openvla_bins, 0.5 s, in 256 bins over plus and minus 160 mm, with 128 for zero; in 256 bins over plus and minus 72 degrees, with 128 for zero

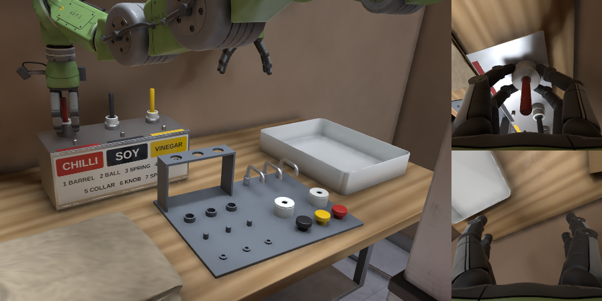R 58 -252 1232, -7 92 39, -97 2 -22, 126, tips 18 -74 147, 18 74 147, -18 74 147, -18 -74 147. L -370 -62 933, -6 92 39, -31 -39 87, 32, tips 20 22 146, 18 -26 146, -18 -19 145, -18 18 145. Base. Camera 501, 6 -92 -39

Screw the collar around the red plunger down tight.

128 128 128 128 128 128 255 128 128 128 128 128 128 128 128 128 128 128 128 128 127 128 128 129 128 75 130 134 129 127 113 131 127 123 129 127 135 129 128 128 128
